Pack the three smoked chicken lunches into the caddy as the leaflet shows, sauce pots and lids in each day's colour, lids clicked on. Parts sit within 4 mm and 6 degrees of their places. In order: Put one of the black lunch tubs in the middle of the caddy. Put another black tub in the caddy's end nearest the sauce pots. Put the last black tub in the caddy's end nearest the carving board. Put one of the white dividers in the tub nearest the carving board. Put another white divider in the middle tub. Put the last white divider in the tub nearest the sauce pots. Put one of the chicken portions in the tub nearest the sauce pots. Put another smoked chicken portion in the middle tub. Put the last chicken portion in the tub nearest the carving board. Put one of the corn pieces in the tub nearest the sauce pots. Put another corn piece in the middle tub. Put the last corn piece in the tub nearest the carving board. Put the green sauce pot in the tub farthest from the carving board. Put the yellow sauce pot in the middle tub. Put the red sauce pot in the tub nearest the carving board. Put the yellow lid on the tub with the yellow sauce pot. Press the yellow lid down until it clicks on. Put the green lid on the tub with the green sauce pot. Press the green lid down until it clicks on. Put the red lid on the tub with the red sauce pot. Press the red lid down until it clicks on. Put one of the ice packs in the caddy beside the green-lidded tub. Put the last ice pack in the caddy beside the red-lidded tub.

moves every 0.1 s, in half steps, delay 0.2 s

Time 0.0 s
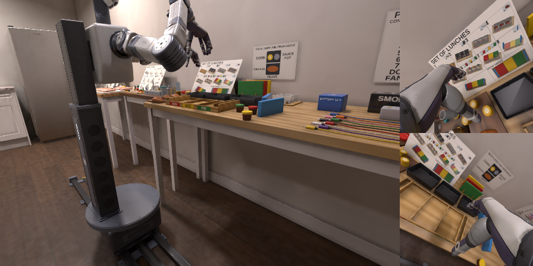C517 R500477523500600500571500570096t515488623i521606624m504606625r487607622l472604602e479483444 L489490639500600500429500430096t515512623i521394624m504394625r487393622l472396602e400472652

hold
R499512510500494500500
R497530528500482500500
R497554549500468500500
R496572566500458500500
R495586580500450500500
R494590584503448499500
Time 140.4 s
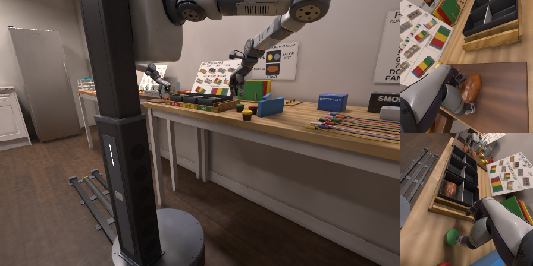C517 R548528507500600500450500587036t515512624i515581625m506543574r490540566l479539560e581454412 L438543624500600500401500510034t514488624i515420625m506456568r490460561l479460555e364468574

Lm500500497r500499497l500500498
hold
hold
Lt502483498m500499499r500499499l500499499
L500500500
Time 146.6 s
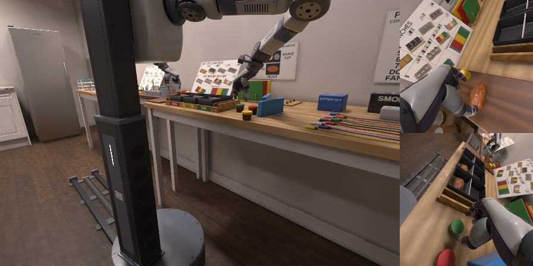C517 R552532503500600500443500582036t515512624i515581625m506543574r490540566l479539560e580453410 L452528637499600499400499499046t515495625i515412625m506456574r490460566l479461560e375467580

hold
hold
L500518500
L500536500500498500500
L502546499
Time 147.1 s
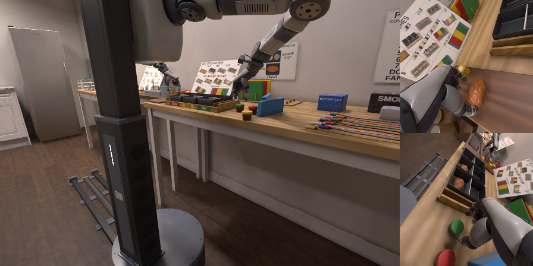C517 R552532503500600500443500582036t515512624i515581625m506543574r490540566l479539560e580453410 L452531638499600500400499499046t515495625i515412625m506456574r490460566l479461560e376468580

L500544500502498499500
L500538500
L500532500
L500516500
L500506500
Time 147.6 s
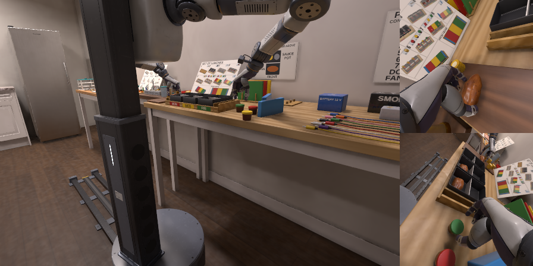C517 R552532503500600500443500582036t515512624i515581625m506543574r490540566l479539560e580453410 L452541638499600500400499498046t515495625i515412625m506456574r490460566l479461560e378473579

hold
Lt500496500i500505500
hold
L500502500
L500502500t500497500i501505500
Lt500497500
Lt500502500i500501500
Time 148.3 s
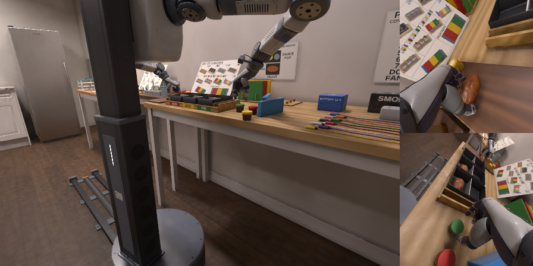C517 R552532503500600500443500582036t515512624i515581625m506543574r490540566l479539560e580453410 L452543638500600500400500498041t515492625i515415625m506456574r490460566l479461560e379474579

Lt500495500i500506500
Lt501488499i501513499m500500497r500500497l501500497
Lt501482498i502518498
Lm500500497r500500497
Lt501483498i502519498m500500497r500500497l501500497
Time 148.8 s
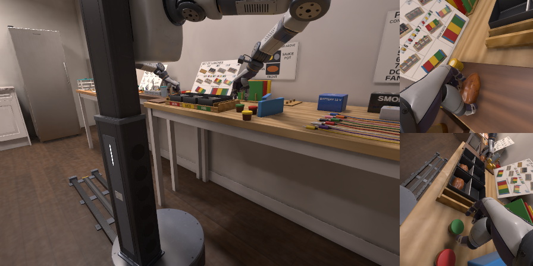C517 R552532503500600500443500582036t515512624i515581625m506543574r490540566l479539560e580453410 L452543638500600500400500498037t515489625i515418625m506456573r490460565l479461559e379474579

Lt501483498m500500497
Lt501483498i502520498m500500497r500500497
L499498498i501519497m500500497r500499497l500500498
L502478490
L506452476m500500497r500499498l500499498e473470499
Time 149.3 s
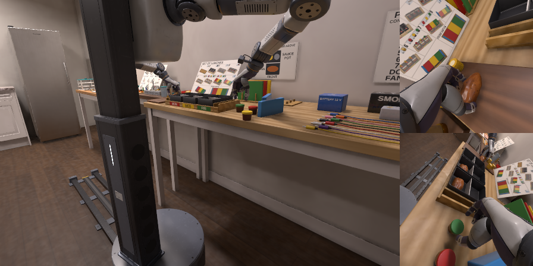C517 R552532503500600500443500582036t515512624i515581625m506543574r490540566l479539560e580453410 L452543638500600501400500497034t515487624i515420625m506456568r490460561l479461555e379474579

L514430449500498500500e456458495
L520428419t502481497m500500497r500499498e447458487
L528440394500496500500e445464482
L530458385m500499499l500499499e452470481
L535474378499496498500r499499499
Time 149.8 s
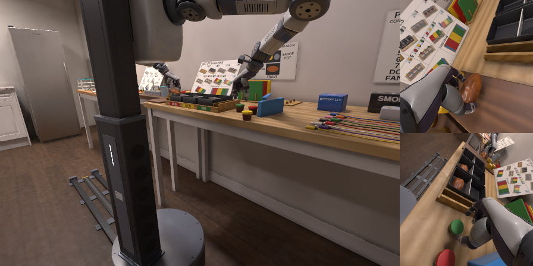C517 R552532503500600500443500582036t515512624i515581625m506543574r490540566l479539560e580453410 L454532628499600501400499497034t515488624i514421625m506456564r490459558l479460552e370467578

L534486376499496498500
L534496374499496498500
L532498375499496498500
L533502379499496498500
L531506389500496500500
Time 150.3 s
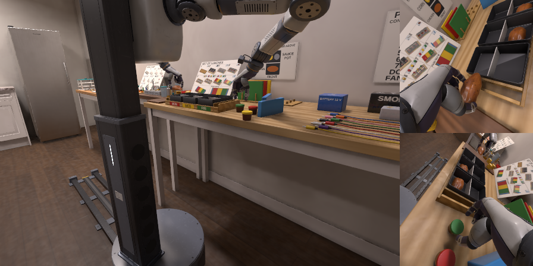C517 R552532503500600500443500582036t515512624i515581625m506543574r490540566l479539560e580453410 L462525597499600501400500493034t515487624i514421625m506455563r490458556l478459551e362462574

L523512417
L514518446497498500500
L506514476
Lt500482498r500499499l500499500
hold
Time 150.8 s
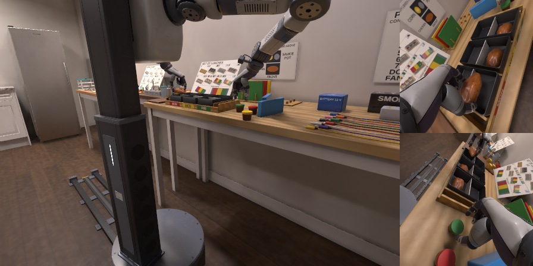C517 R552532503500600500443500582036t515512624i515581625m506543574r490540566l479539560e580453410 L469527573500600501400500490034t515487624i514421625m506455563r490458556l478459551e364467574

L500500500
L500502500
L500514500
L500528500
L498538501
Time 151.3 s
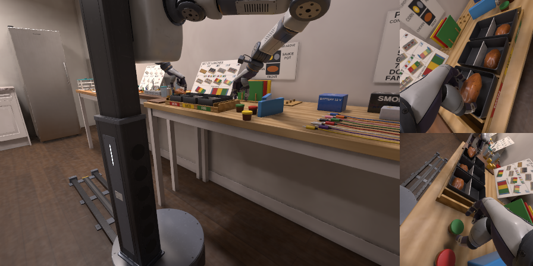C517 R552532503500600500443500582036t515512624i515581625m506543574r490540566l479539560e580453410 L469528572500600500400500490034t514487624i514421625m506455563r490457556l478458551e364467574

L498540501
L500538500
L502534499
L500528500
L500524500t502486498i502513498
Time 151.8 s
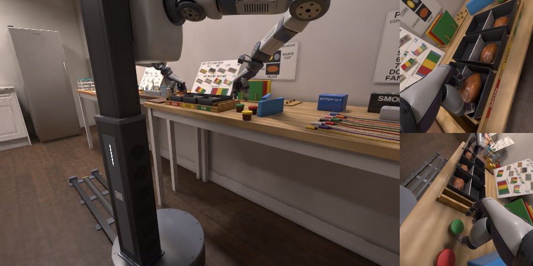C517 R552532503500600500443500582036t515512624i515581625m506543574r490540566l479539560e580453410 L469537572500600500400500490034t514487624i514421625m506455563r490457556l478458551e365471573

L500514500t501495500i501504500
L500506500t500501500i500499500
Lt499503500i499497500
Lt500502500
hold
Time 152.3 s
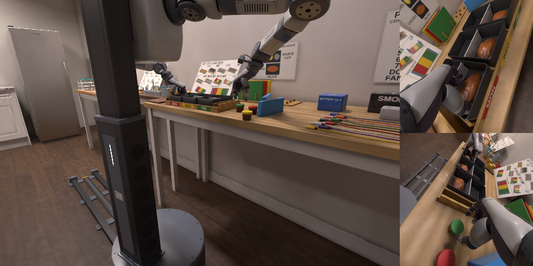C517 R552532503500600500443500582036t515512624i515581625m506543574r490540566l479539560e580453410 L469542572500600500400500490036t514489625i515420625m506455563r490457556l478458551e366473573

hold
hold
L500472500t500501500
L500442500e494470508
L501410507
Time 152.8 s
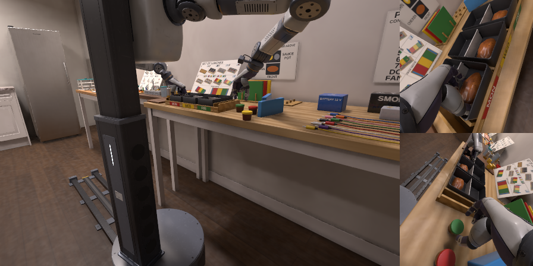C517 R552532503500600500443500582036t515512624i515581625m506543574r490540566l479539560e580453410 L469542572500600500400500490039t514490625i514418625m506455563r490457556l478458551e366473573

L501398523t500499500m500501502r500501502l500501501
L507414557500494500500t501499500i501500500m500501506r500501504l500502503
L511446593500486500500t501497500i501502500m500501511r500502510l501503508
L515482619500482500500t501496500i501505500m500500508
L516504626500482500500t500498500i500501500m500500505
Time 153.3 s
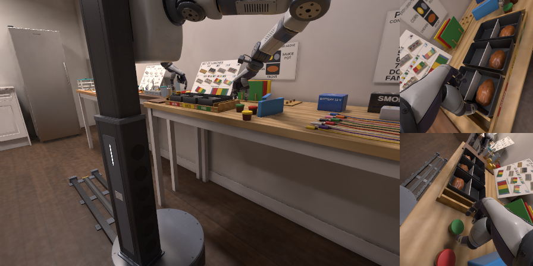C517 R552532503500600500443500582036t515512624i515581625m506543574r490540566l479539560e580453410 L470522577500600501401500489038t514490625i514418625m506456565r490458558l478459552e364464575

L514516627500482500500t500494500i500506500m500500501r500500501
L514516627500482500500t500500499i500498500m500500501r500500501
L516516626500482500500t500501500i500498500e551508522
L515516625502482499500
L513518620503482500500t500501500
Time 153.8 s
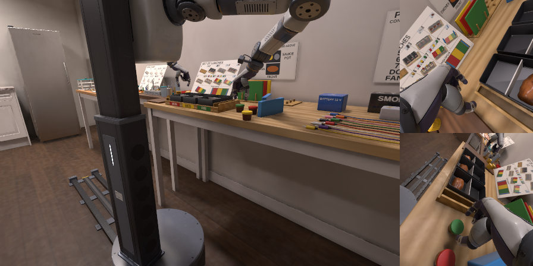C517 R552532503500600500443500582036t515512624i515581625m506543574r490540566l479539560e580453410 L474522609500600500404500473030t515485624i515423625m506457574r490460566l479461559e372466579

L513520610503482500500
L511524583503486500500
L506526553
L501518526
L499508508500500500500
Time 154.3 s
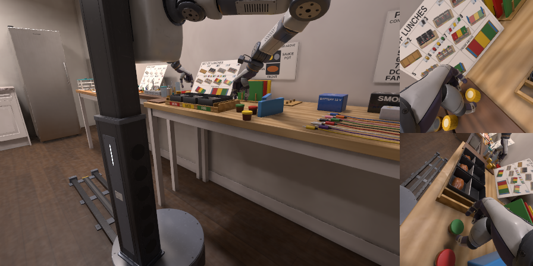C517 R552532503500600500443500582036t515512624i515581625m506543574r490540566l479539560e580453410 L477526637500600500409500459034t515487624i515419625m506456574r490460566l479461559e387469584

hold
hold
L500520500
L500542500
L500550500
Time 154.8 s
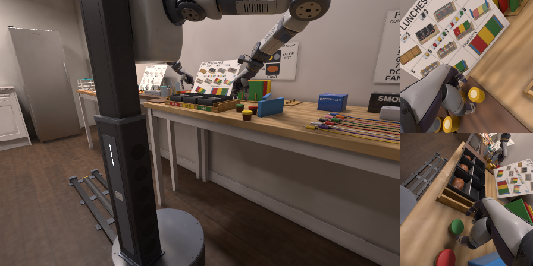C517 R552532503500600500443500582036t515512624i515581625m506543574r490540566l479539560e580453410 L477529640500600500409500459034t515487624i515419625m506456574r490460566l479461559e389470584

L498540501
L500522500503500500500
hold
hold
L498500501t500495500i500505500
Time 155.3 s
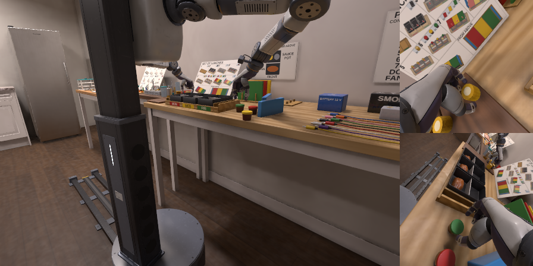C517 R552532503500600500443500582036t515512624i515581625m506543574r490540566l479539560e580453410 L477538640500600500409500459034t515487624i515419625m506456574r490460566l479461559e391474583

hold
Lt500495500i500505500
Lt500496500i500505500
Lt500496500i500505500
Li500505500
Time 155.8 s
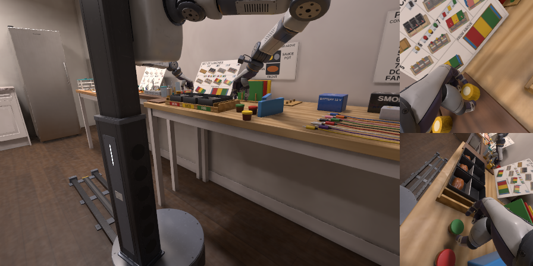C517 R552532503500600500443500582036t515512624i515581625m506543574r490540566l479539560e580453410 L477538641500600501409500459028t515483624i515424625m506456574r490460566l479461559e391474583

Lt500496500i500505500
Lt500498500i500503500
Lt501492499i501508499m500500498r500500498l500500499
Lt501487498i502513497m500500497r500500497l501500497
Lt501486497i502514496m500500497
Lt501484497i502516496m500500497r500500497l501499497
Li501515497m500500497r500500497l501499497
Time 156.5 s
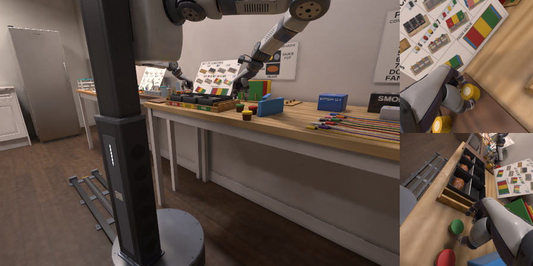C517 R552532503500600500443500582036t515512624i515581625m506543574r490540566l479539560e580453410 L477538640500600501409500459021t515479624i515429626m506456573r490460565l479461558e391474583

Lm500500497
Lm500500497r500500497l500500498
L502496496
L508476485m500500497r500499497l500500498
L517452467e484474506
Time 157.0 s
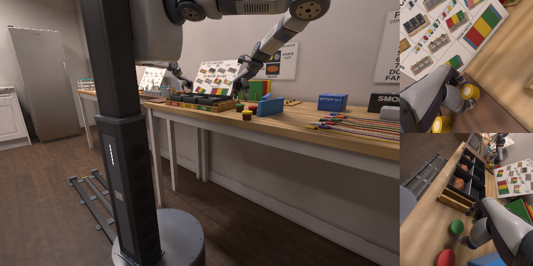C517 R552532503500600500443500582036t515512624i515581625m506543574r490540566l479539560e580453410 L477538640500600501409500459020t515478624i515430626m506456568r490460561l479460554e391474583

L532436436500502500500m500500497r500499498l500499498
L548436406500506500500
L560446385
L562460381498506501500m500499499r500499499l500499499
L562476378497506500500
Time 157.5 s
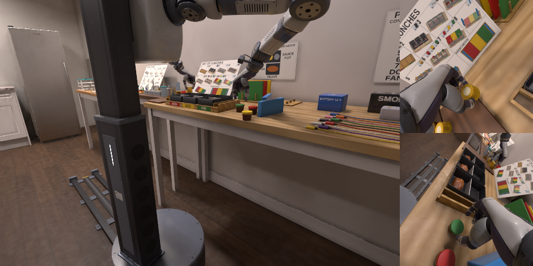C517 R552532503500600500443500582036t515512624i515581625m506543574r490540566l479539560e580453410 L483527628500600501408500460020t515478625i514430626m507456564r490459557l479459551e388470584

L565484376497506500500e534508505
L565492373500506500500r499499499e546514505
L565496376500506500500e555520503
L565502373498506501500e565528499
L565500376498506501500e574526497
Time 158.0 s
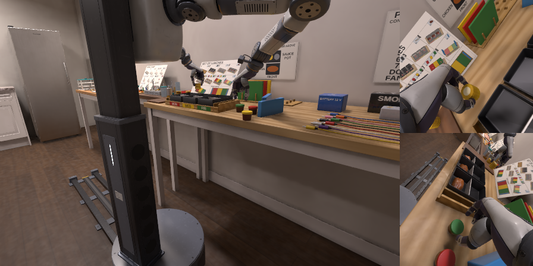C517 R552532503500600500443500582036t515512624i515581625m506543574r490540566l479539560e580453410 L499520597500600501406500465021t515478624i514430626m507455563r490458556l478458550e394471585

L564500374500506500500e583528492
L564500374500506500500e589530487
L563502377500506500500e595528482
L560506385500506500500e591524477
L545514411
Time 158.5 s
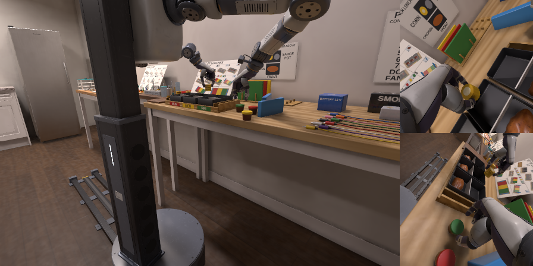C517 R552532503500600500443500582036t515512624i515581625m506543574r490540566l479539560e580453410 L516521565500600501405500470021t515478625i514430626m507455563r490457556l478458550e414478583

L528520444500502500500t500485496
L512514474
hold
hold
hold
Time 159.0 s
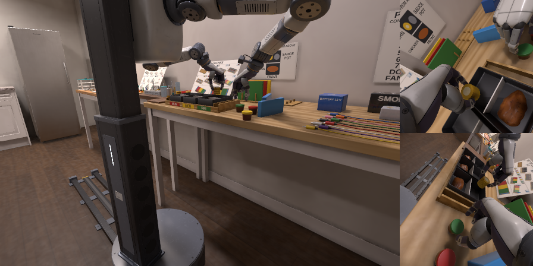C517 R552532503500600500443500582036t515512624i515581625m506543574r490540566l479539560e580453410 L526524545500600501404500472021t515478624i514430626m507455563r490457556l478458550e429483578

L501514502500500497500
L501528502
L500538503502502499500
L500540503
L501538502
